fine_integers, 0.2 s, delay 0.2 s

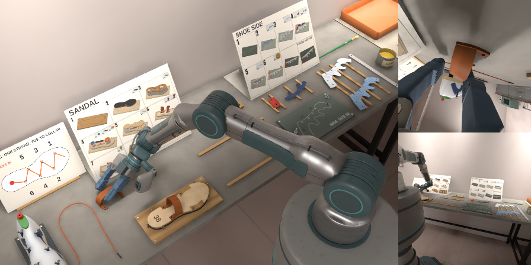R 465 606 31, -34 74 -58, -91 -42 -1, 42. Base. Camera -464 573 1354, 63 -20 -75, -31 -95 0
46537,60627,3117,-20419,12943,10539,4218,0,0,0

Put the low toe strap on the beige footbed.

46519,60671,3125,-20424,12955,10544,0,-10,18,1
